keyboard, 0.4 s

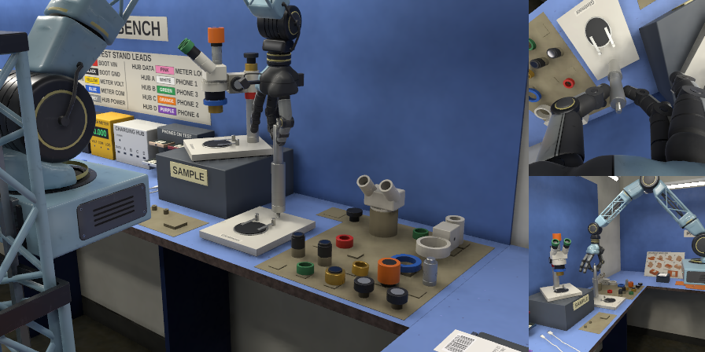R 28 357 1552, -2 100 5, -33 -6 94, 18, tips 0 -22 175, 30 96 176, 0 19 177, -30 95 176. Base. Camera 599, 0 29 96, 100 2 0

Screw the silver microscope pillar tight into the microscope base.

> f2 x15
